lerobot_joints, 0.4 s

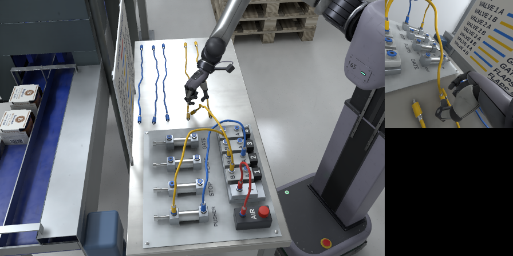R joints 127 60 10 101 59 -5 -115, 502 -275 52, 5 29 -95, 99 13 9, 16, tips 14 19 91, 14 58 92, 5 37 62, -8 34 55. Torso joints 845. Base. Camera 897 544 893, -29 -62 -73, -91 42 -1
{"j1.pos": 126.8, "j2.pos": 59.5, "j3.pos": 9.6, "j4.pos": 100.8, "j5.pos": 59.5, "j6.pos": -4.6, "j7.pos": -114.6, "grip.pos": 20, "thumb_x.pos": 13.8, "thumb_y.pos": 18.8, "thumb_z.pos": 90.9, "index_x.pos": 14.0, "index_y.pos": 58.2, "index_z.pos": 91.7, "middle_x.pos": 5.4, "middle_y.pos": 36.5, "middle_z.pos": 62.4, "ring_x.pos": -8.2, "ring_y.pos": 33.9, "ring_z.pos": 55.3, "t1.pos": 845.3, "forward.pos": 0.0, "left.pos": 0.0, "turn_left.pos": 0.0}

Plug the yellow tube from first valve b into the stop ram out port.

{"j1.pos": 121.1, "j2.pos": 50.6, "j3.pos": 4.0, "j4.pos": 88.8, "j5.pos": 54.1, "j6.pos": -27.0, "j7.pos": -109.2, "grip.pos": 17, "thumb_x.pos": 13.8, "thumb_y.pos": 20.6, "thumb_z.pos": 89.7, "index_x.pos": 13.5, "index_y.pos": 57.6, "index_z.pos": 91.3, "middle_x.pos": 5.4, "middle_y.pos": 36.5, "middle_z.pos": 62.5, "ring_x.pos": -8.2, "ring_y.pos": 33.8, "ring_z.pos": 55.4, "t1.pos": 845.3, "forward.pos": -0.1, "left.pos": 0.1, "turn_left.pos": 0.0}
